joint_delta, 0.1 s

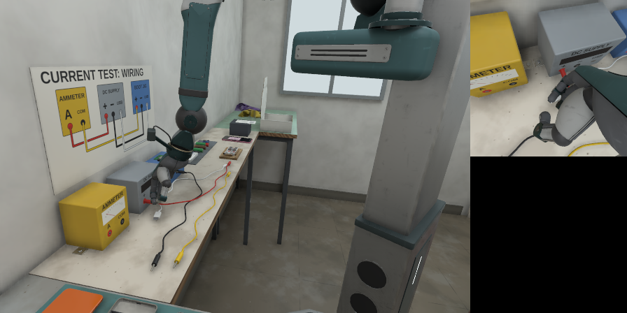R joints -52 76 99 -15 73, 336 413 58, -38 45 -81, 87 -13 -48, 11, tips 17 28 106, 18 66 108, 6 44 74. Torso joints 916. Base. Camera -238 698 412, 68 -65 -33, -68 -73 4

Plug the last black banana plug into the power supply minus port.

R479509504456428501t500500500i500500500m500500500 B500500500
